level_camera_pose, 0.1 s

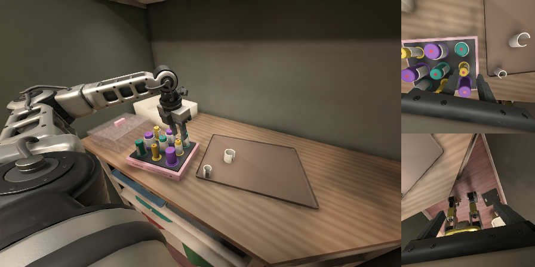R 283 165 23, 0 100 0, 72 0 -70, 110. L -81 288 424, 9 99 12, 80 0 -60, 40. Base. Head 44 34. Camera 435, 0 56 83, 100 0 0
R571541256500600500572500430110 L480572356509599512580500440040 B500500500 E500500

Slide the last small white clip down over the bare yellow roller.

L489571349508599512582500442047
